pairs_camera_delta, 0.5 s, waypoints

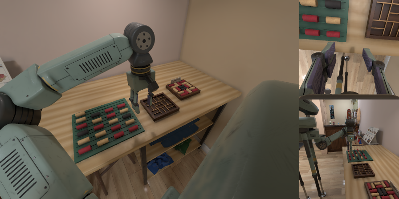R -28 20 472, 1 76 65, 83 -36 42, 54. Base. Camera 474, 0 -76 -65

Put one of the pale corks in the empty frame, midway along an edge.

position x=-70 y=+63 z=+74 rotation rx=+0.2 ry=+2.8 rz=+3.2 | base forward=+0 left=+0 turn_left=+0.0
